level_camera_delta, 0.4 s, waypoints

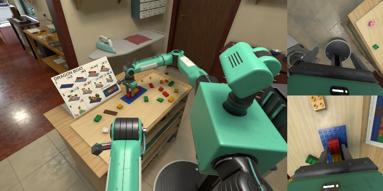R -84 741 895, 0 100 0, -78 0 63, 43. L -34 539 242, 0 100 0, 0 0 100, 110. Base. Camera 792, 2 65 76, 100 -3 0

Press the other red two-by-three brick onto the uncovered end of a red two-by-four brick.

R515460502500491500505 L500500500500500500500 B500500500
